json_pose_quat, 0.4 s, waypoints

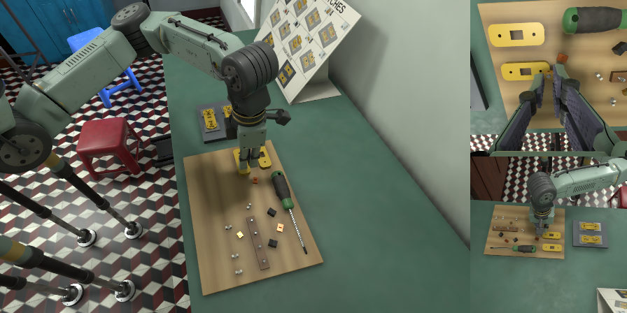R 707 -31 82, 1 0 -100, 8 -100 0, 11. Camera 650 -358 552, 5 58 -81, 99 -11 -2
{"arm": {"position": [0.707, -0.031, 0.082], "rotation": [0.000, -0.999, -0.042, -0.004], "gripper": 0.011}}

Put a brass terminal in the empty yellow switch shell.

{"arm": {"position": [0.662, 0.072, 0.083], "rotation": [0.000, -0.885, -0.465, 0.001], "gripper": 0.008}}
